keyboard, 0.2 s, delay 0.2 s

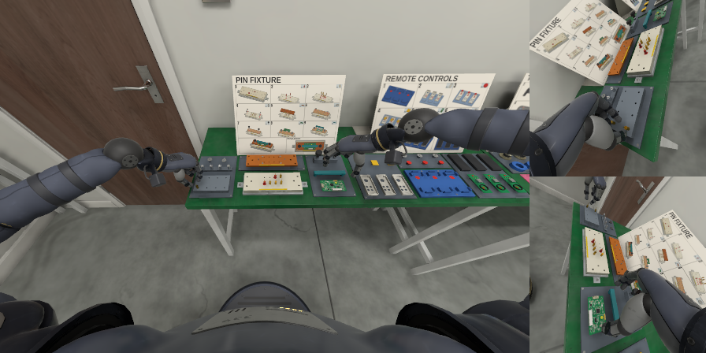R 243 431 373, 0 100 0, -83 0 56, 74, tips 15 2 125, 23 91 125, 7 91 125, -10 40 66, -22 39 59. L -241 484 357, 0 100 0, -70 0 -72, 6, tips 15 -32 124, 15 -62 125, 6 -44 74, -10 -40 66, -21 -40 59. Base. Head 0 52. Camera 1348, 0 79 62, 100 0 0

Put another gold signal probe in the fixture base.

R> x1 L> f10 w1
